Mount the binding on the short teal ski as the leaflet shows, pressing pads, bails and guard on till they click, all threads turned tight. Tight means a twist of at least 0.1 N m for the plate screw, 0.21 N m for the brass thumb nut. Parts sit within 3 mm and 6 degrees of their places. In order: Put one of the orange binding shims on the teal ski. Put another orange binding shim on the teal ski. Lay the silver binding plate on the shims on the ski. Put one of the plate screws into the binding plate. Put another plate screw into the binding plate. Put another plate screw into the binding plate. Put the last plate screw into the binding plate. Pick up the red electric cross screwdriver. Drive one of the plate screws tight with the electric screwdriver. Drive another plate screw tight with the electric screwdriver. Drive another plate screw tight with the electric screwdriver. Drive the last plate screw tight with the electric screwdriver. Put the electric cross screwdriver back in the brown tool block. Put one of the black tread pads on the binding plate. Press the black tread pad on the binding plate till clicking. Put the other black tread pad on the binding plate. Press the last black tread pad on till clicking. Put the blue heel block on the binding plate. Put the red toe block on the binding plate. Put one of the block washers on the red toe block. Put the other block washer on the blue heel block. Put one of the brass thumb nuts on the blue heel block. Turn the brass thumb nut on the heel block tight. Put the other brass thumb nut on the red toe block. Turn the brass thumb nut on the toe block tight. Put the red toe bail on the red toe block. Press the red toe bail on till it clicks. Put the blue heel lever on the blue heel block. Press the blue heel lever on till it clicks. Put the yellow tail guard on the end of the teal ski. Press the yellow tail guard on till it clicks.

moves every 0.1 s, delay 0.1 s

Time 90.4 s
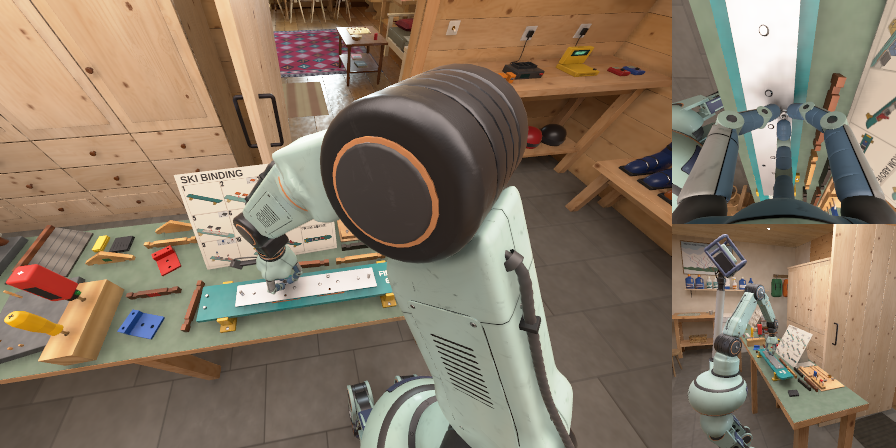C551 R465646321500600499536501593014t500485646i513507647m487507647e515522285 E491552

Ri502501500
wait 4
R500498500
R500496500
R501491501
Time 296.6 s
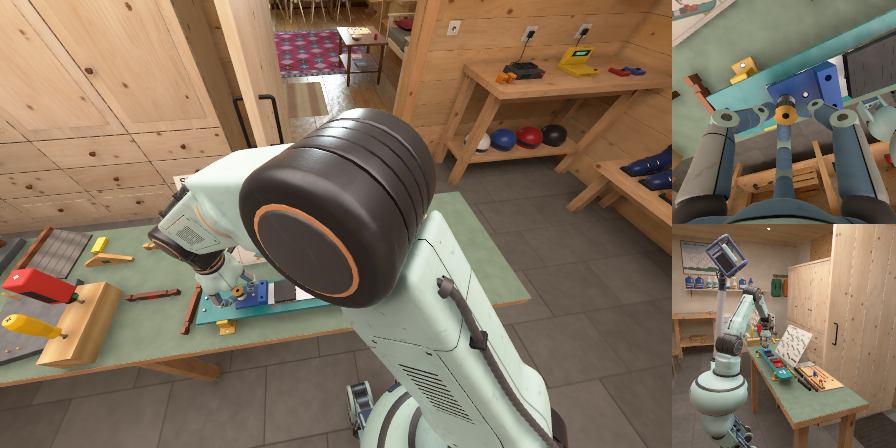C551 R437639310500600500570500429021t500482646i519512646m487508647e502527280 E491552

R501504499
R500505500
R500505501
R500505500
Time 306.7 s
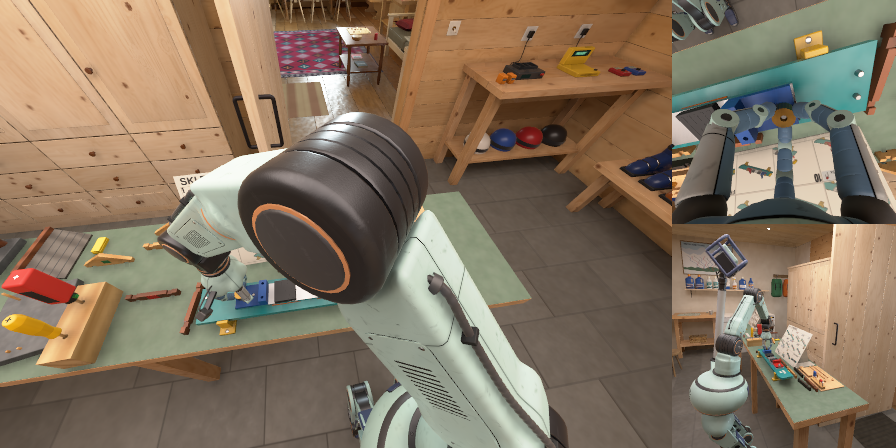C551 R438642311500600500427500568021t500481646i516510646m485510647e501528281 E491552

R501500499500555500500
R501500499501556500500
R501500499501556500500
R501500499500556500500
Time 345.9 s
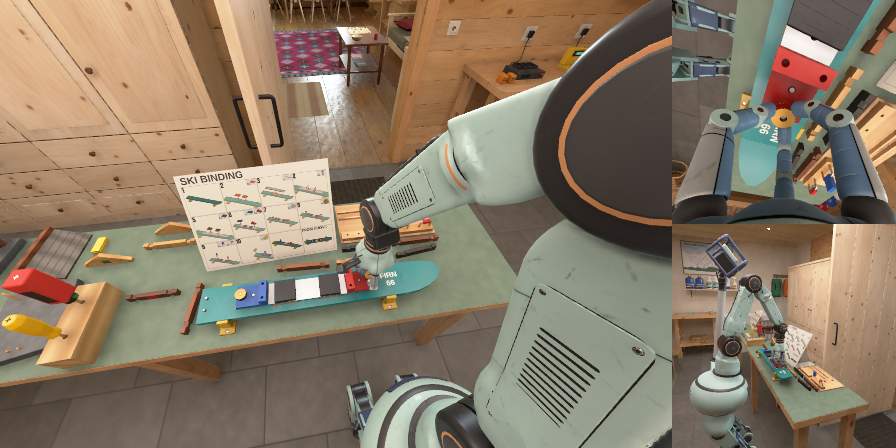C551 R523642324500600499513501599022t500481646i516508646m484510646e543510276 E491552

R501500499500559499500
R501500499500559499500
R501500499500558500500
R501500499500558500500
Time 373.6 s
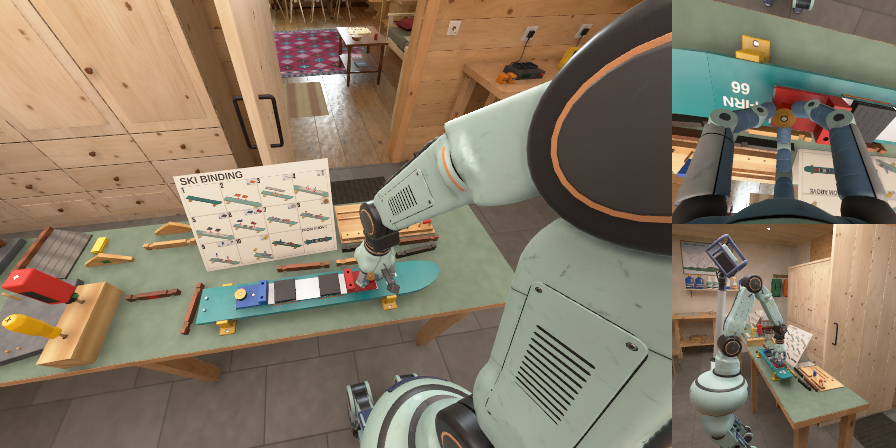C551 R523643324500600500403500525021t500481646i516508646m484509646e542510277 E491552

R500499500500526500500
R500499500500526500500
R500499500500527500500
R500499500500527500500
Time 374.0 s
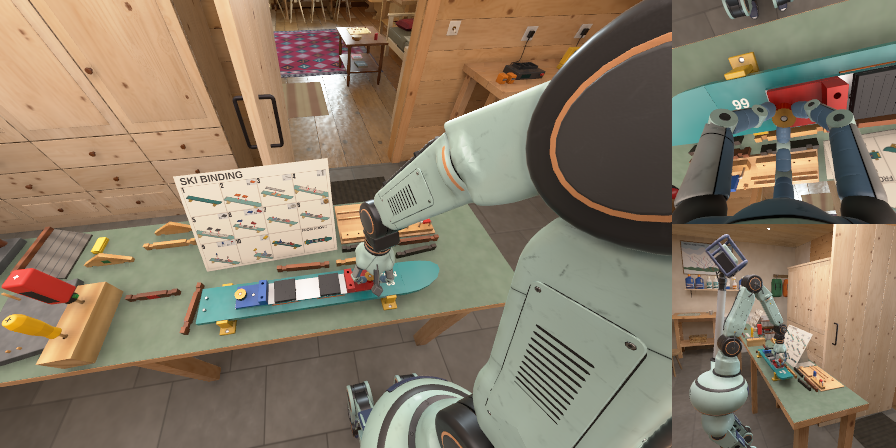C551 R523643324500600500420500560021t500481646i516508646m484508646e542510277 E491552

R500499500500527500500
R500499500500527500500
R500499500500527500500
R500499500500526500500
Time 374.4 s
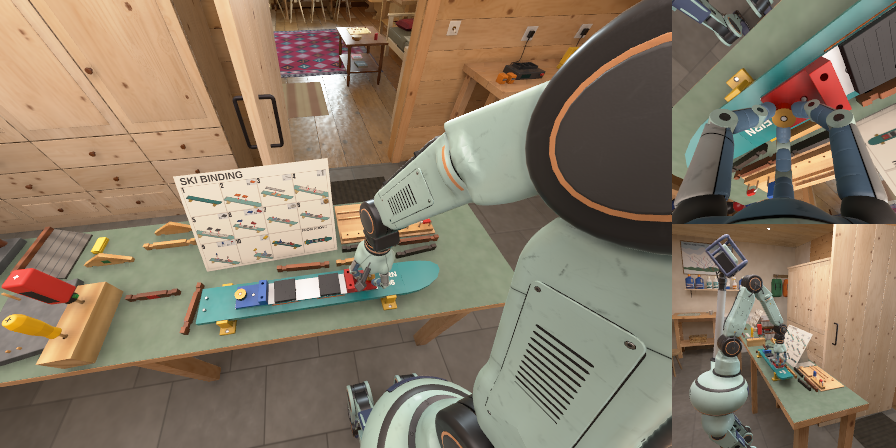C551 R523643324500600500450500587021t500481646i516508646m484508646e542510277 E491552

R500499500500526500500
R500499500500527500500
R500499500500527500500
R500499500500526500500
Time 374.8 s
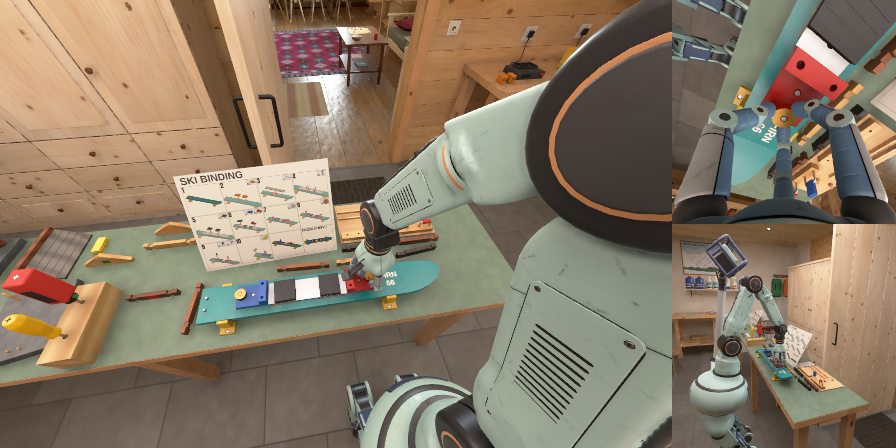C551 R523643324500600499488501599021t500481646i516508646m484509646e542510277 E491552

R500499500500526500500i479491488
R500499500500527500500
R500499500501527500500
R500499500501527500500t500516492i477491487m519486487
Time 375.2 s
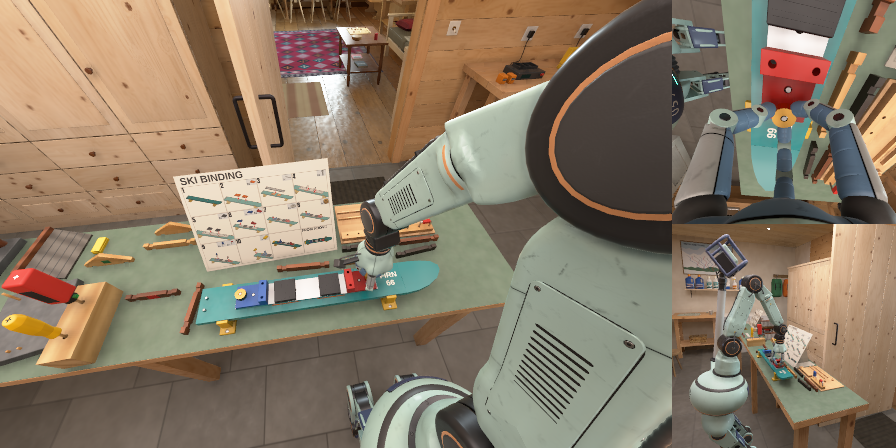C551 R523643324500600499527501596021t500481646i517508646m485510646e542510277 E491552

R500499500500527500500t500519490i474491485m521484485
R500499500500526500500t500520489i471491483m523481482
R500499500500526500500t500521489i470492482m524479481
R501499500500527500500m523478481
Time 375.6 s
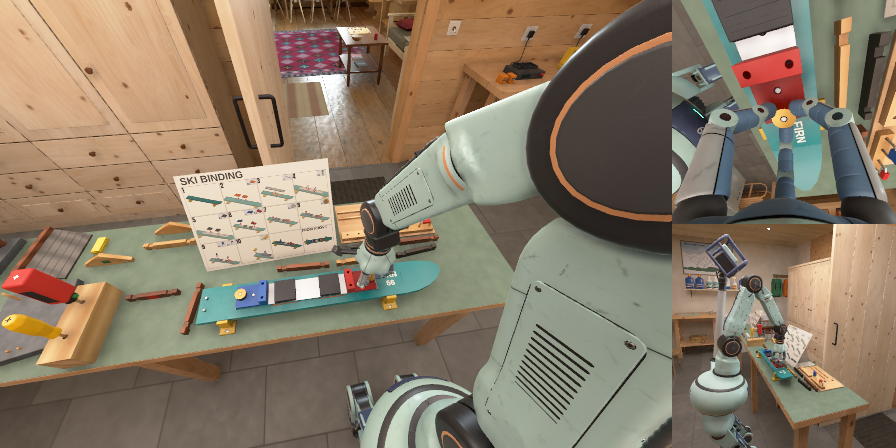C551 R523644324500600500562500578020t500482645i517505646m486512646e542510277 E491552

R501499500500527500500i469494482m523477481
R500499500500527500500
R501499500500527500500t501520489i468496482m522476481
R501499500500526500500t501520489i468497482m522474480
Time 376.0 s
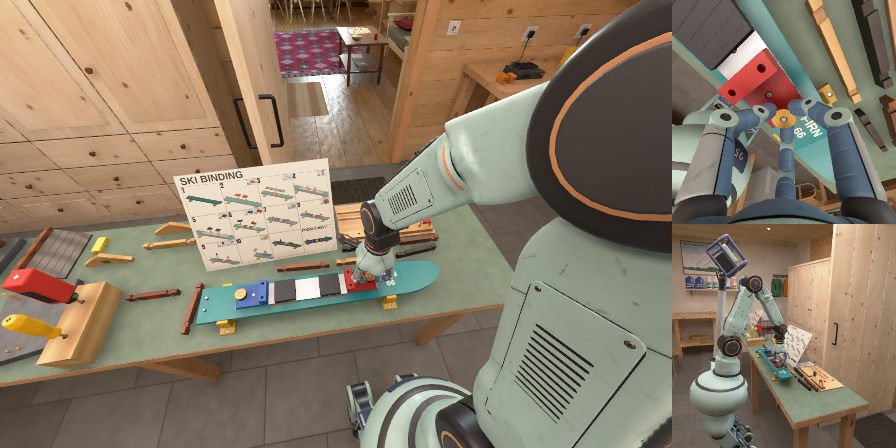C551 R523644324500600500588500548020t500482645i517504645m487513646e542510277 E491552

R501498499500520500500
R501498499500513500500t501520489i468499482m521473480
R501499499500510500500t501520489i467500482m519471480
R500500500500497500500t501520489i466501482
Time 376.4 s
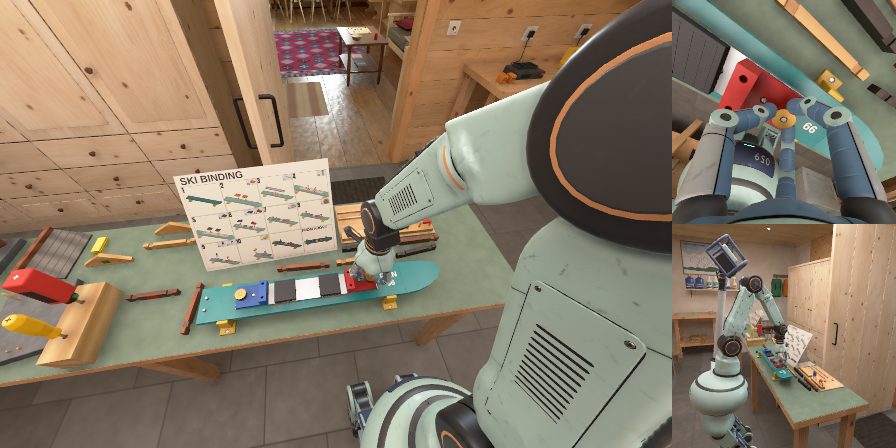C551 R523644324500600500598501521020t500482645i517502645m488513646e543510277 E491552

hold
Rt501520489i466502482m519469480
hold
Rt501520489i467503482m519469479
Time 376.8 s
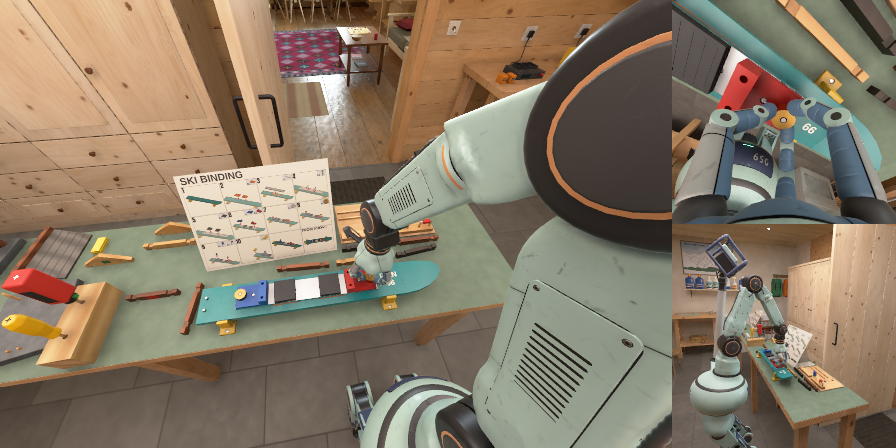C551 R523644324500600499597500524020t500482645i516504645m486513646e542510277 E491552

hold
Rt501520489i466504482m519468479
R501499499500503500500t501520489
R501498499500506500500t501520489i466504482m518467478
R501498499500507500500t501520489
Rt501520489
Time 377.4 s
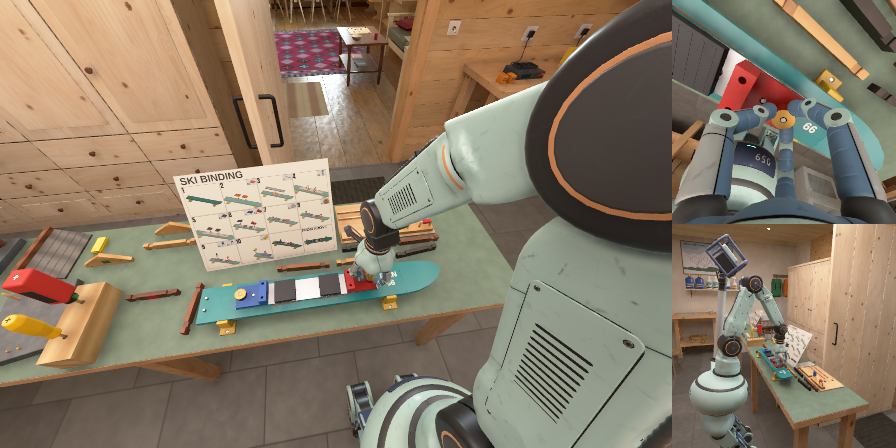C551 R523643324500600499598500520020t500482645i515505645m484511646e542510277 E491552

Rt501520489
R501498498500502500500t501520489m524473478
hold
hold
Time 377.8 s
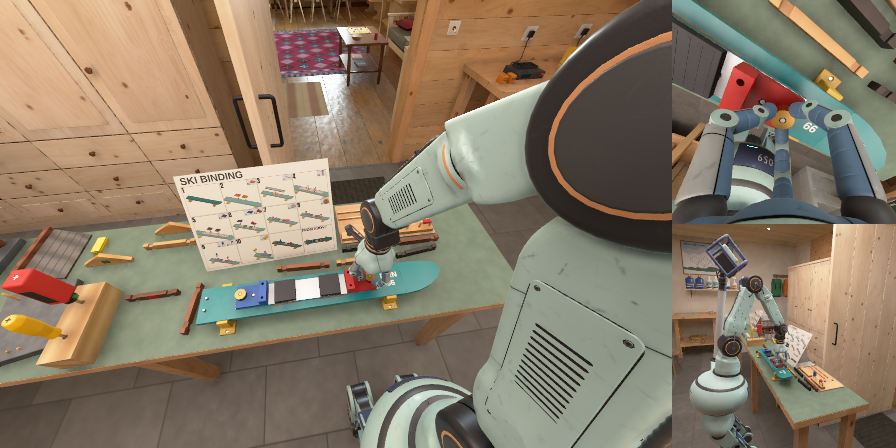C551 R523643325500600500598500518020t500482645i514507645m481508647e543510277 E491552

R500500499500500500500
hold
hold
Rt501520489i469501483m525474478
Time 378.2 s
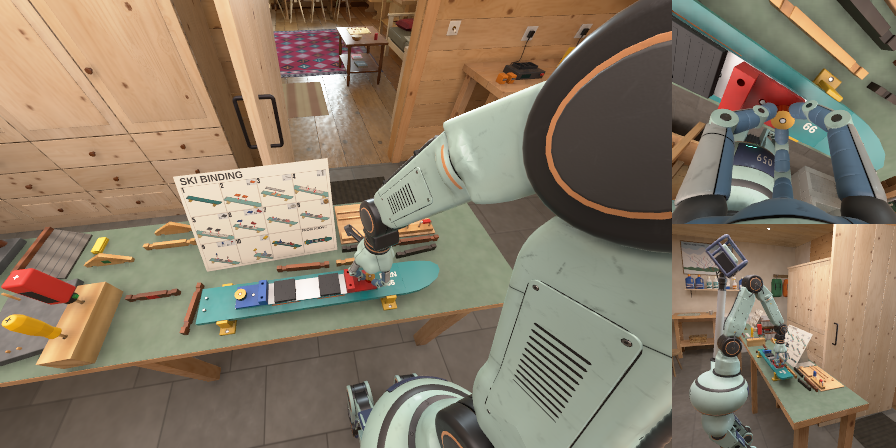C551 R523644325500600500598500519020t500483645i514507645m481508647e542510277 E491552

R500500500500500500500
hold
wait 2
Rt501516492i475499487m524480483
R501498498500503500500t500506497i491499496m509491495
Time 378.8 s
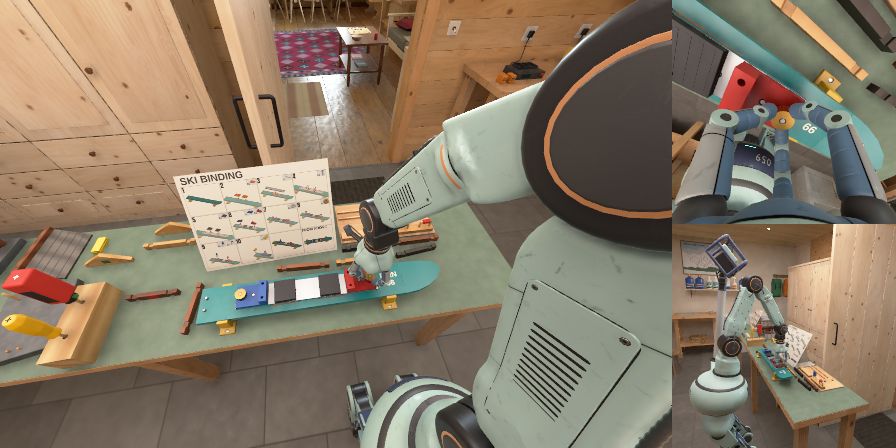C551 R523644325500600499598500521020t500483645i513507645m480508647e542510278 E491552

R501497497500504501500t500499500i501500500m499500500
Rt500497500i502502500m497501500
Rt500496500i502504500m495501500
Rt500494501i504506500m496503500
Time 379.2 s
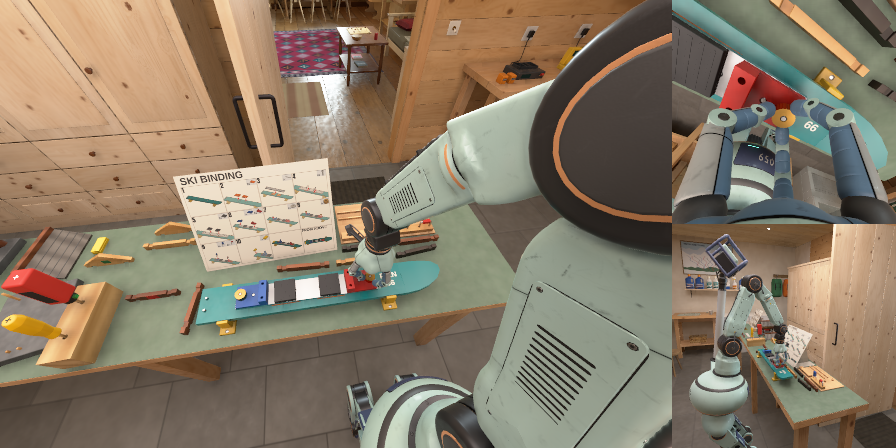C551 R523643324499600499598501518026t500480646i518507646m479509647e543510277 E491552

Ri505506500m498503500
Rm500503500
Ri502501500
hold
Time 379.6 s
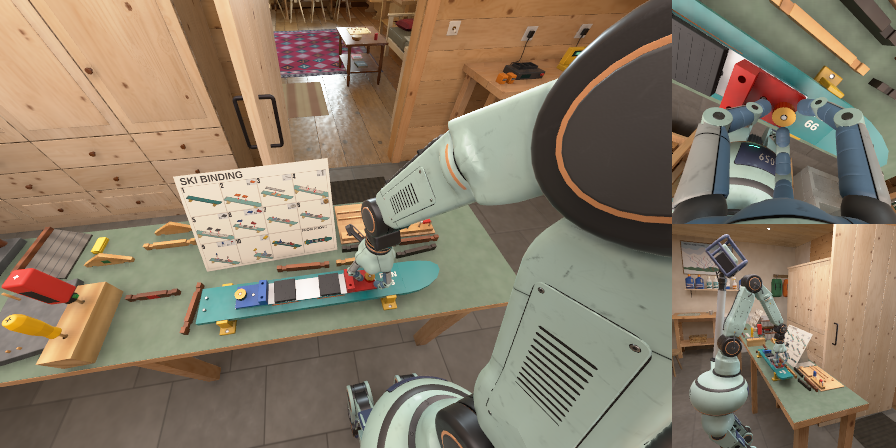C551 R523643324499600499599501517037t500475647i523514646m477513647e543510276 E491552

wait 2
R500498500
R500495500
R500489500
R501484501m501500499
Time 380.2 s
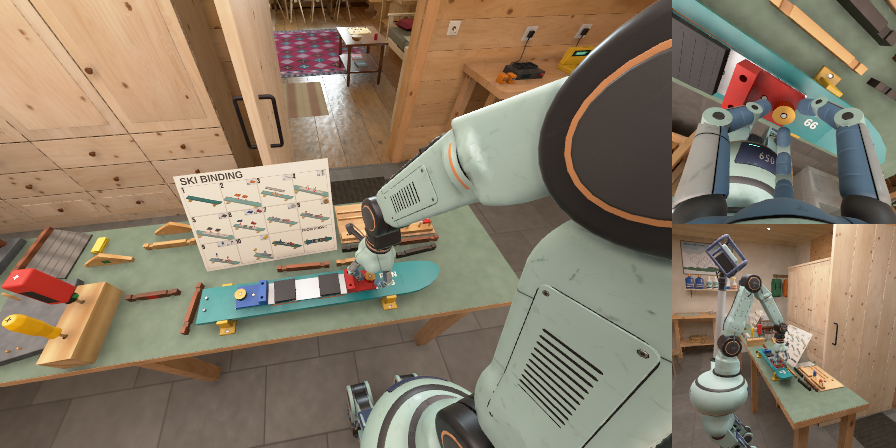C551 R523641324499600500599501517036t500474647i523513646m477513647e543510275 E491552

R505485505500498500500t500506498i493496498m509495497
R511489510500495499500t500502500i498499500m502499500
R520495520500489499500t500508497i490494496m510494496
R529500530500485500500t500498501i501501501m497502501
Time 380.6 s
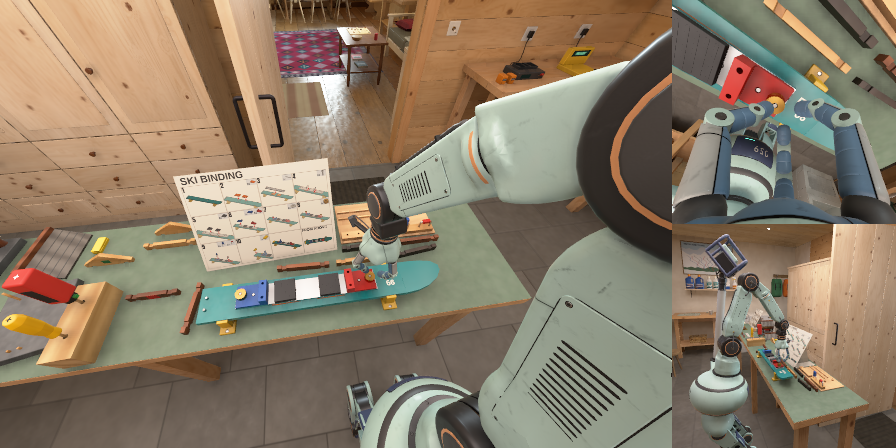C551 R527635328500600500597500523028t500478646i519511646m482510646e545508272 E491552

R536503536500482500500m497502501
R540504539500480500500
R540505539500479499500
R540506539501479499500
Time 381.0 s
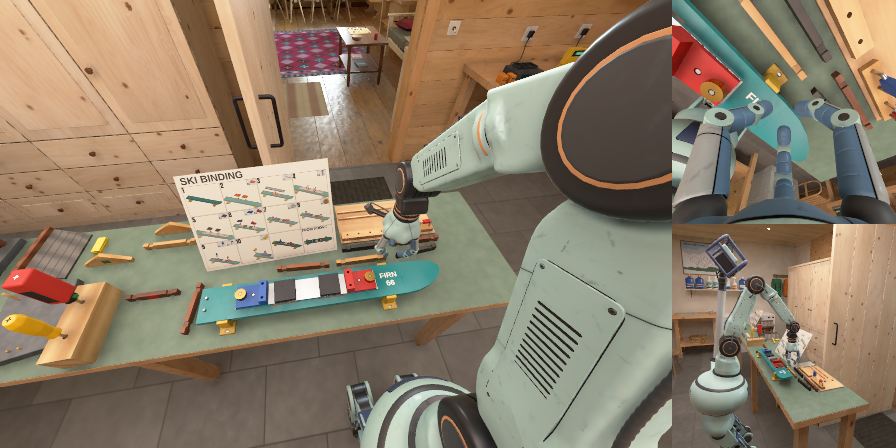C551 R542637343499600499587501548031t500476646i520512646m480512646e548511281 E491552

R539505539501480499500
R540505540501480499500i501500500
R540506540500479499500
R540506539500479500500
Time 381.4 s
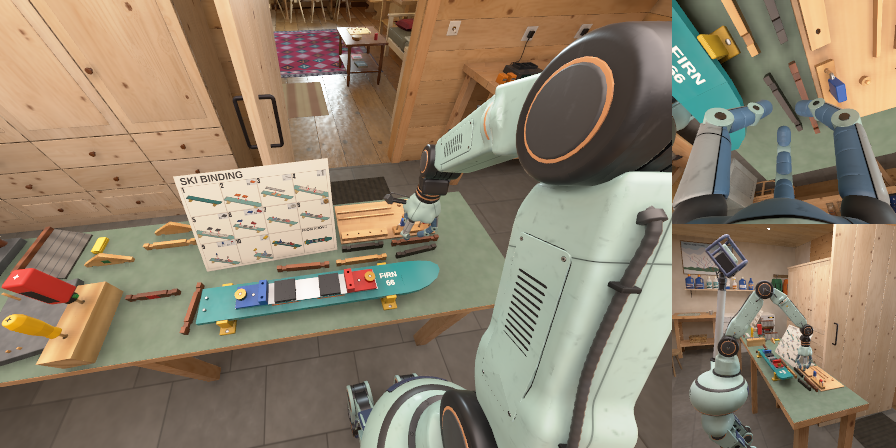C551 R560639360500600499569501573032t500476647i520512646m479512646e553518293 E491552

R538506537501480500500
R535506534501482499500
R527505527501486499500
R519504519501490499500
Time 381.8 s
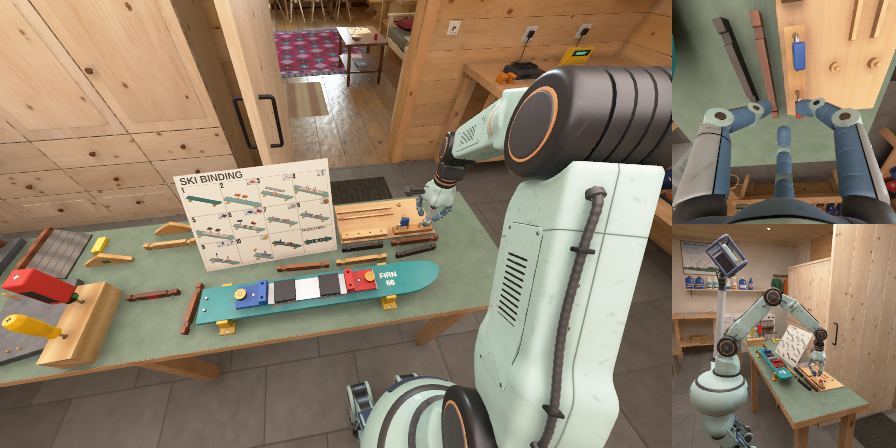C551 R576641375500600499546501589032t500476647i521512646m479512646e561527305 E491552

R511502511500494499500
R505501506500497500500
R502500503
hold
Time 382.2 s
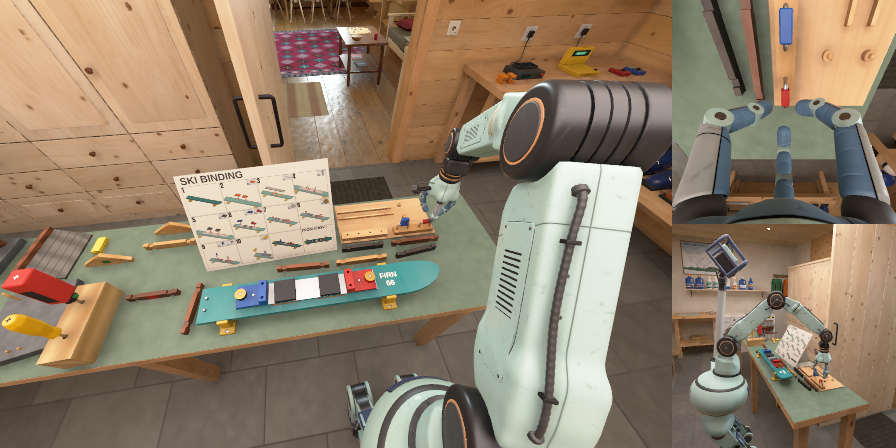C551 R580642380500600500539500592032t500476647i521512646m479512646e563532309 E491552

hold
R500500500
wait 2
R501502500
R501506501500499500500
R501512501
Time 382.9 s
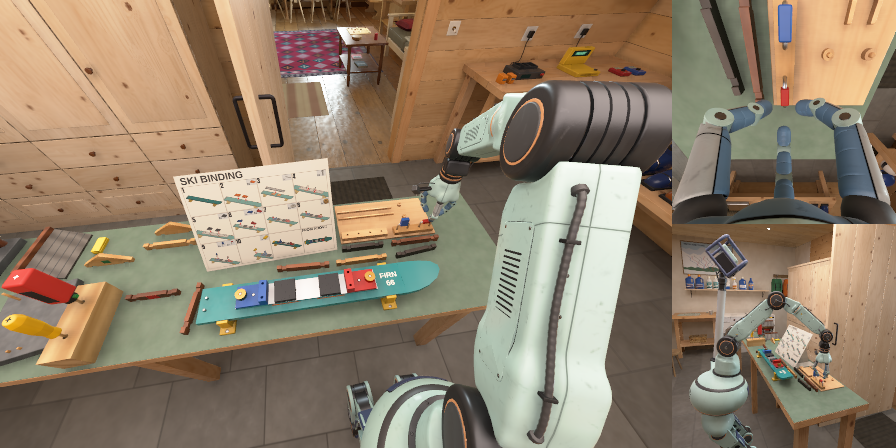C551 R580643380500600500539500592032t500476647i521512646m479512646e564532309 E491552

R501516501
R501518501
R501517500
R500512500
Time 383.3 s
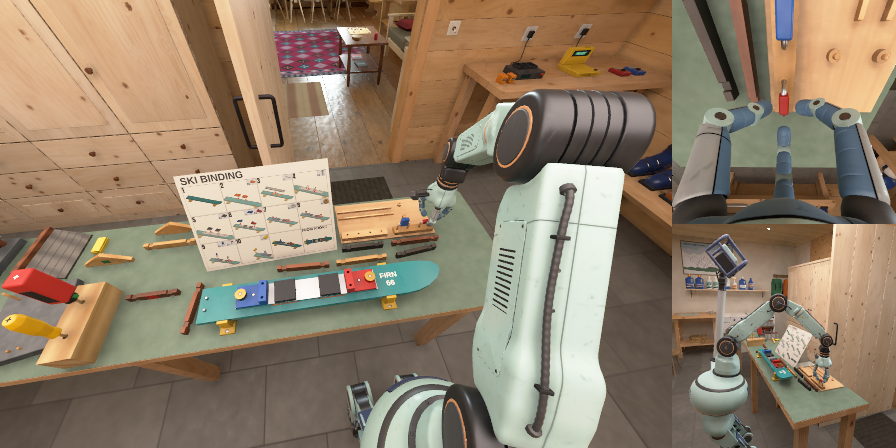C551 R581650380500600500538500593032t500476647i521512646m479512646e564535312 E491552

R500507500
hold
hold
R500500500t500505500i496498500m504498500
hold
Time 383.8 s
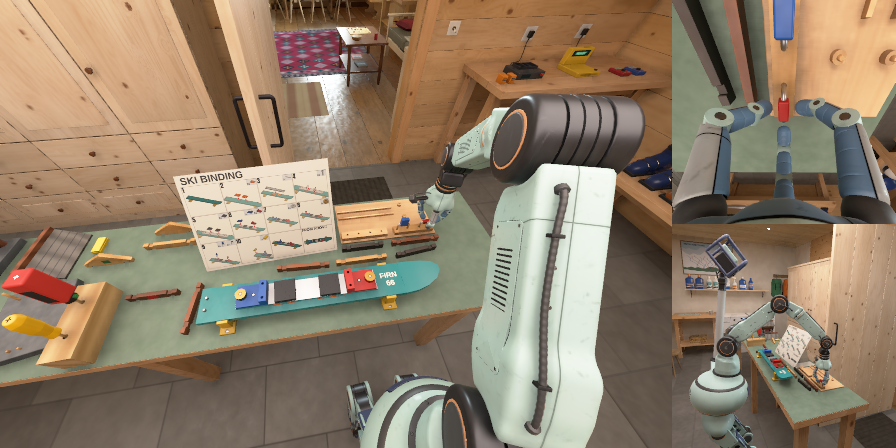C551 R581652380500600500538500593032t500476647i521512646m479512646e565537313 E491552

Rt500505500m504498500
Rt500505500i496498500m504498500
Rt500505500i496498500m504498500
Rt500505500i496498500m504498500
